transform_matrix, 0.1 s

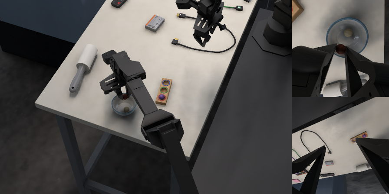R 265 -112 246, 5 -2 -100, 9 100 -1, 66. L 487 85 56, 1 -3 -100, 62 79 -2, 18. Camera -26 986 1415, 26 -54 -80, -92 -39 -3
right matrix: -0.995 0.093 0.045 0.265 0.092 0.996 -0.019 -0.112 -0.047 -0.015 -0.999 0.246; gripper: 0.066
left matrix: -0.786 0.619 0.010 0.487 0.618 0.786 -0.030 0.085 -0.027 -0.017 -0.999 0.056; gripper: 0.018

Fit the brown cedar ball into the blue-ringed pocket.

right matrix: -0.995 0.093 0.047 0.265 0.092 0.996 -0.019 -0.112 -0.048 -0.014 -0.999 0.246
left matrix: -0.738 0.674 0.030 0.468 0.671 0.738 -0.065 0.059 -0.065 -0.028 -0.997 0.073; gripper: 0.013
